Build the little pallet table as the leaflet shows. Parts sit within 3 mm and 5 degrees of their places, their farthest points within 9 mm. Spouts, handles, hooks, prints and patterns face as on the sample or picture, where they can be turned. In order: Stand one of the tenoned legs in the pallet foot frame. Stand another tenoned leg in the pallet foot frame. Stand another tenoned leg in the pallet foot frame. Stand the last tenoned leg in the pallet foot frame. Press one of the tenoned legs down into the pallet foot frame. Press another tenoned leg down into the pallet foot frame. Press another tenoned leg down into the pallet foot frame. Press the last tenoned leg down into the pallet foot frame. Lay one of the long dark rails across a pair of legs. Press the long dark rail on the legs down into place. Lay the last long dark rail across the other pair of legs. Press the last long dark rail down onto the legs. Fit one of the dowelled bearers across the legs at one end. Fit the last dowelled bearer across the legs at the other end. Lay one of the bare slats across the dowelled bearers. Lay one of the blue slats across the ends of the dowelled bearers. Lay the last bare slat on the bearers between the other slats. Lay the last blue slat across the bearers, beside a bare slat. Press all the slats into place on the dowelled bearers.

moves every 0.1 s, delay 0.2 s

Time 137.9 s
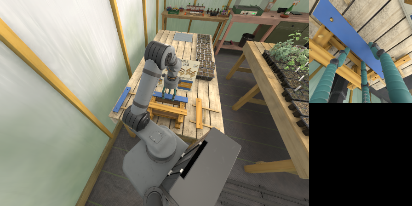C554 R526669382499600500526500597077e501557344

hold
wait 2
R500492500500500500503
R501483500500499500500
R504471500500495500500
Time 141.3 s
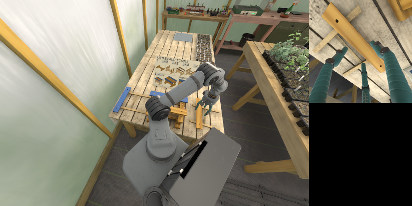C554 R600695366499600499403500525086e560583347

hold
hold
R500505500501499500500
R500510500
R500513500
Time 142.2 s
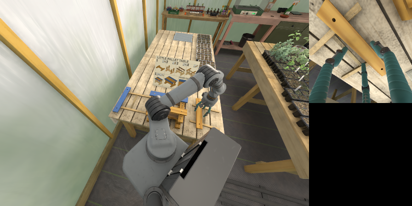C554 R600701366499600500403499524086e561587347

R499503501
hold
R499500500
hold
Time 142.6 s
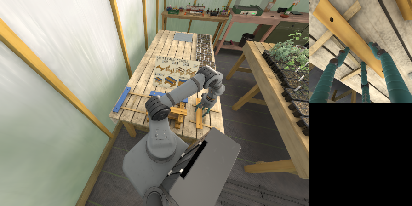C554 R600703366499600500403499524072e562588348

hold
hold
R500493500
R500483500500499500500
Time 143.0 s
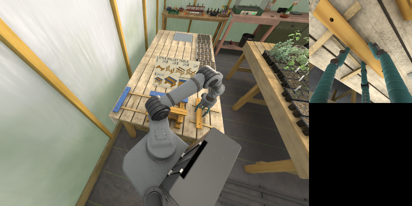C554 R600703366499600500403499524071e562588348

R499468500500494500500
R496457500500490500500
R491453500500486501500
R485453501499482501500
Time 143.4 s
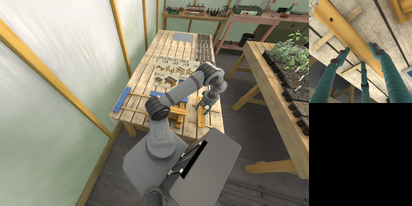C554 R599691366500600501401500516071e558579346

R480456502499481500500
R474459502500481500500
R469463502500481501500
R465466503499481501500
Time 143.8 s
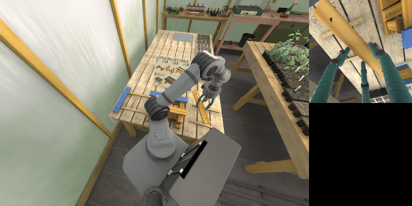C554 R591672367500600501401500489070e547565343

R462470503499481501500
R460474503499481501500
R457478504500481501500
R456481504500481501500
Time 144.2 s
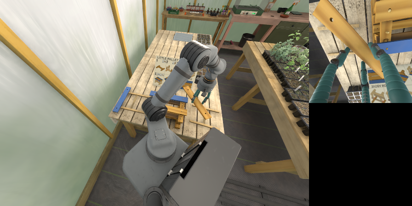C554 R575658368500600500408500461070e532555340

R455485504500481501500
R454488504499481501500
R454492504499482500500
R455496504500482500500
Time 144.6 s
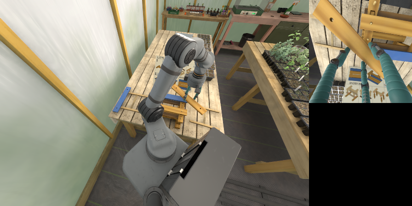C554 R556651370499600501423500436070e516548337

R456500504500481501500
R458503504500481501500
R462508503500481501500
R466513503500481501500
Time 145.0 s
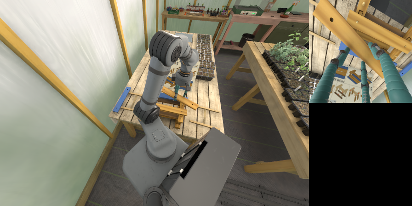C554 R537651372499600500444500417070e504546334

R473518503500482500500
R480521502500484500500e493507506
R489518501500488501500
R496512500500492500500
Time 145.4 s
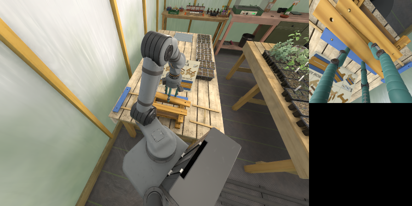C554 R525658373499600500468500405070e499547335

R500505500
R500501500
hold
hold
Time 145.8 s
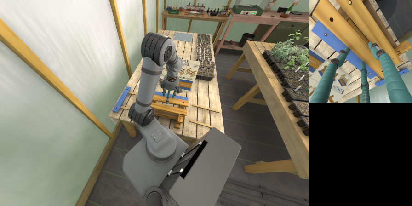C554 R524661373499600500475500403070e499548337

hold
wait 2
R500504500
R500508499
R500510499499501501500
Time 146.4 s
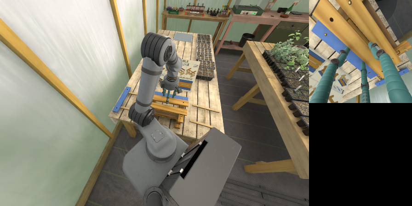C554 R524661373499600500475500403070e499548337

R500509500
R500508501500500500500
R500507500
R499505499
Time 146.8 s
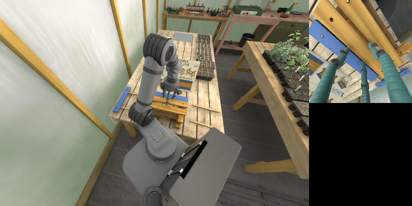C554 R524666373499600499474499403070e501550339

hold
hold
hold
hold
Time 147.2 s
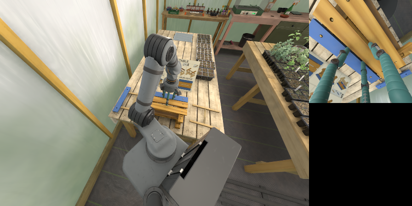C554 R524667373499600499474499403070e501550340

R499501500500500501511
hold
hold
R500500500500500500500
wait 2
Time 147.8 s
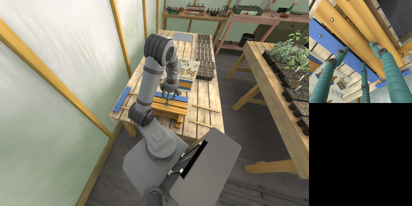C554 R523667373499600499474499403082e501550340

hold
hold
R501492500500500500504
R499484500500501500500
R490480503500504500500
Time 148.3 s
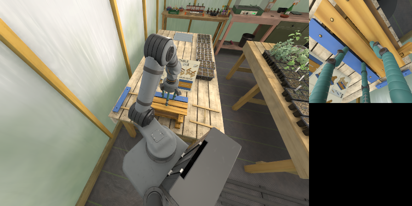C554 R523667373499600499474499403082e501549339

R480481507500509500500
R469486511500514500500
R461492513500518500500
R454497515500519500500
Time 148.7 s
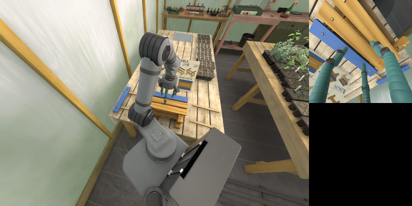C554 R518658375499600500465499406086e494547336

R451499516500519500500
R449501517500519500500
R448503517500520501500
R446506517500520501500
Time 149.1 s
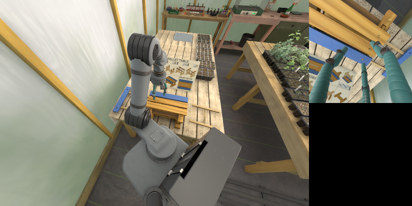C554 R498657382500600499440499420086e483548337

R446508518501519501500
R446509518501519501500
R447510517501519501500
R448512517501519501500
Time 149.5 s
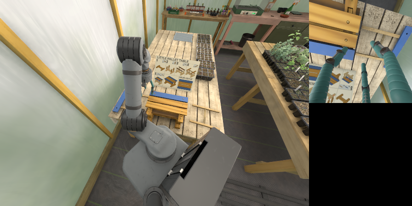C554 R475660389500600499420499441086e472553342

R448514517501519500500
R448517517501520500500
R450520517501520501500
R452522517501519501500
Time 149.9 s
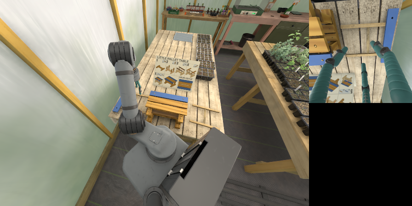C554 R455664396500600499407500463086e463559347

R455524516501519501500
R459529514501520501500
R465532513501520501500
R473535511501519501500
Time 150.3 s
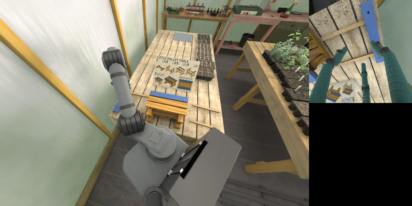C554 R432675403501600498400500495086e448575356

R481535509501517501500
R490528505501513501500
R497519503501508501500
R500509502501504501500
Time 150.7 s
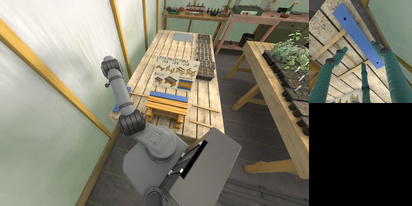C554 R421690407501600498402501522086e442588361

hold
hold
hold
hold
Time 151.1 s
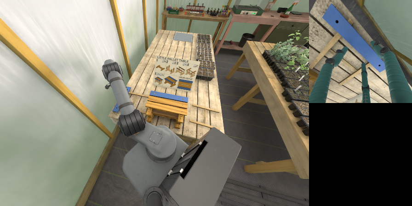C554 R420694407500600499404500527086e442590361

hold
hold
R502507499
R503514499501500500500
R502516499
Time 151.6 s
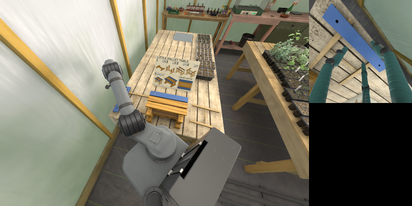C554 R421695407500600499404500527086e442590362

R501514499e498511499
R501513500
R500511500500500500475
R499507501
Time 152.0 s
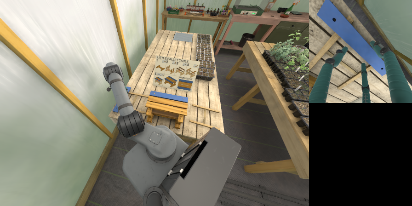C554 R421701407500600500404500527086e441595362

R498503501
hold
hold
hold
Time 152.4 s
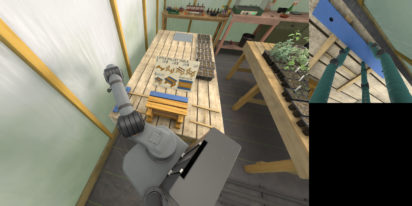C554 R421703407500600499404500527072e441597362

hold
hold
R500493500
R501483500
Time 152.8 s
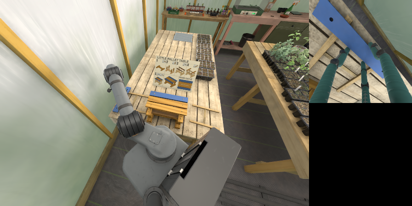C554 R421703407500600500404500527071e441597362

R503468498500504500500
R507457495500510500500
R513452490500514500500
R521453485499517500500
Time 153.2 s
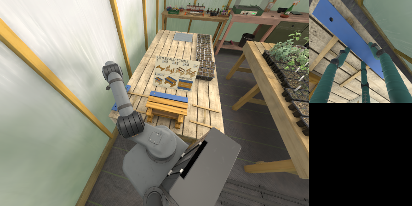C554 R422691406499600500406499533070e443587359

R528457480499518500500
R533463476499518499500
R537469473499518499500
R539473471499517499500
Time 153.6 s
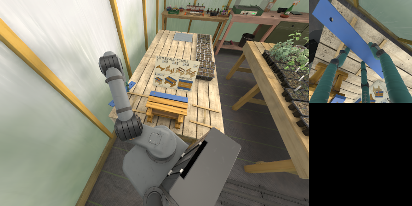C554 R433673398499600501417498556070e450570348

R542477470498517499500
R543481469498517499500
R544485469499517500500
R544487468499516499500
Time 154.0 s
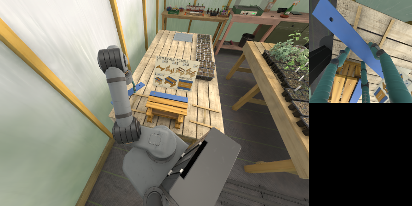C554 R450662385499600501434499575070e459557335

R545489467498516499500
R545492468498517499500
R545494468499517499500
R546495468499516499500
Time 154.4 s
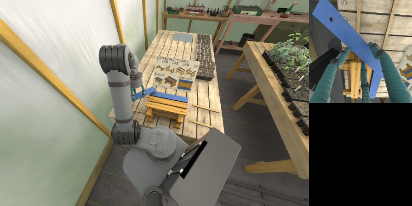C554 R469657372499600501455499589070e468549323

R546497467499516499500
R546499467499517500500e515497481
R546501468499518500500
R546503467499518499500
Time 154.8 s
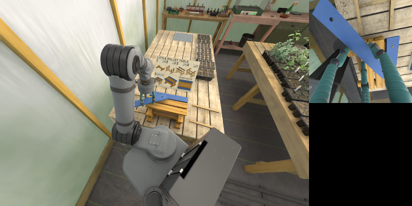C554 R489656357498600501478499598070e474546312

R545506468498518499500
R543509470498519499500
R536512475499518499500
R528514480499517499500
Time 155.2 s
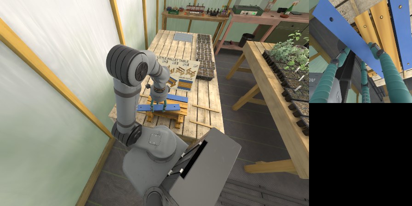C554 R507658344498600501505500600070e481544309

R517512488499513499500
R508509495499508499500
hold
R500501500500501500500
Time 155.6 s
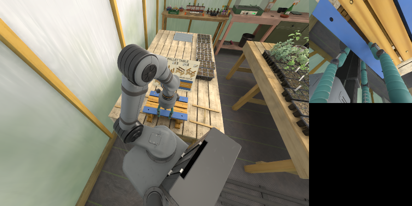C554 R515663338499600500525500597070e486546311

hold
hold
hold
hold
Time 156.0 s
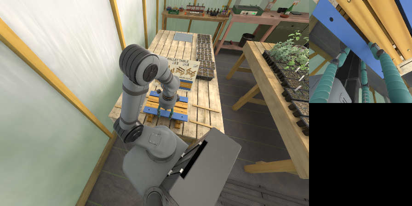C554 R515663338499600500525500597070e486546311

hold
R500502500
R499505501501501500500
R499507501
R499507500
R500506500
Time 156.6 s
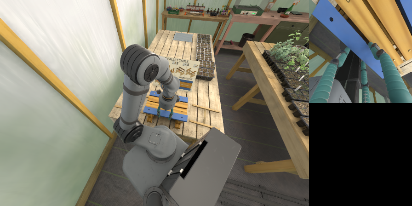C554 R515665338499600501526500596070e487546312

R500505500500500501500
hold
R500502500
hold
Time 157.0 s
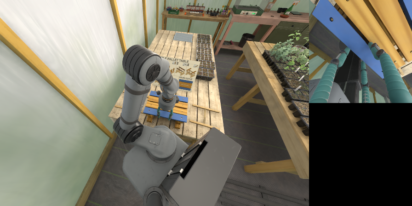C554 R515667338500600500526500597070e488547313

hold
hold
R500501500500500501511
R500500500
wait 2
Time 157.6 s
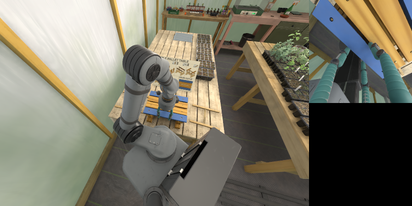C554 R515667338500600501526499597074e488547313

hold
hold
hold
R500495500
R502490500500500500460
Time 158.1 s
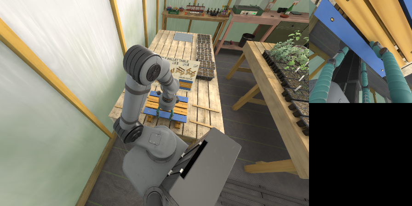C554 R515667338499600501526500597082e489547313

R512491499500500500460
R524495497499500500460
R535498496499500501460
R541498495500500501460
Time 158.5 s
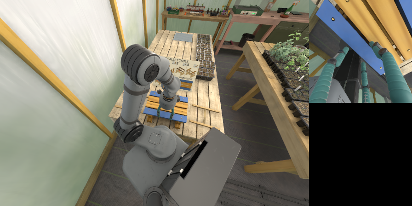C554 R519664338499600501526500597073e490546312

R542499495500500500500
R541501495
R535502496
R527502497
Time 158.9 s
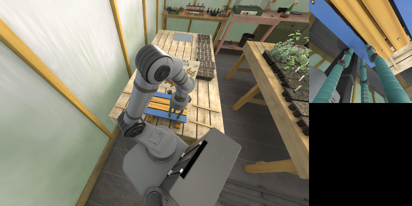C554 R535663336498600500526500597039e501549316

R514505498
R504508499
R500510500
R499512500
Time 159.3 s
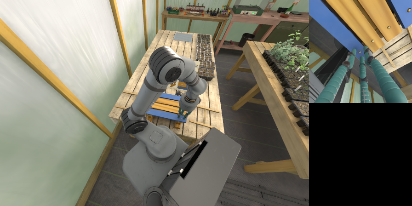C554 R545665335498600500526500597030e507551318

R499513500
R499518500
R499519501
hold
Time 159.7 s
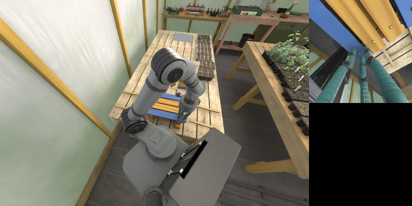C554 R545667335499600501526500597029e508552319

hold
R501501502500500500500
hold
hold
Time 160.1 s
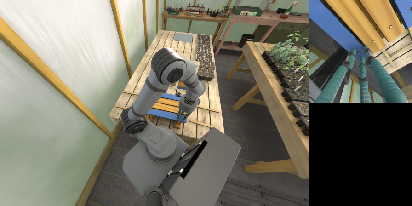C554 R545667335499600501526499597029e507551318

hold
hold
R500501500
R500500501
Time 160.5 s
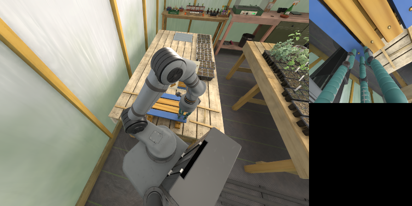C554 R545667335499600501526499597029e507551318

R500498501
R500494500
R500490503
R503490514e502496510
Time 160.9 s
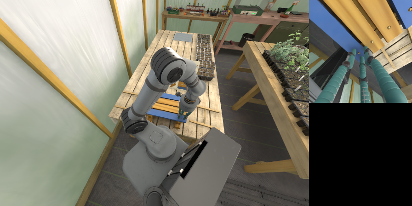C554 R545666335499600501526499597029e507551317

R506493526499500500500
R507498530499500501500
R505502525
R503505514
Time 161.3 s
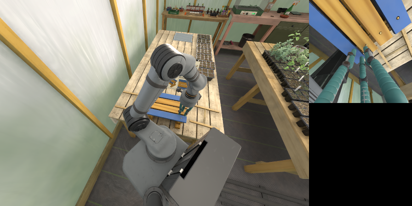C554 R547663344498600500526501597029e508551323

R501508504
R500511500
R500513500
R500514500
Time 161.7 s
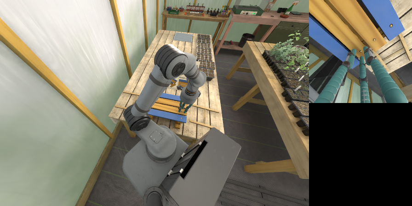C554 R548666348498600500526500597029e511553326

R499516500500499500500
hold
R499516500
hold
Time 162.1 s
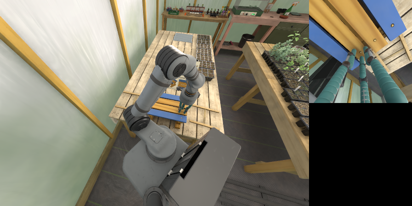C554 R549667349499600500526500597029e512554327

hold
R499503500
R500491502
R502487509
R504489516
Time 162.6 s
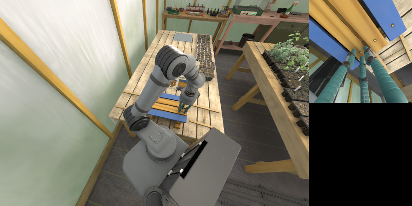C554 R548666348498600500526501597029e510553326

R506495523
R507498528
R506500525
R505502519
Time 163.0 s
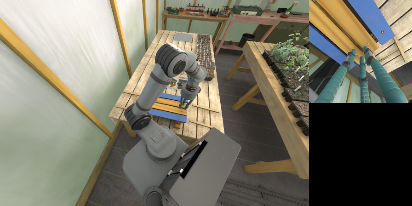C554 R551663357498600500525501597029e512554331

R502505510
R501508504
R500511501
R500513500
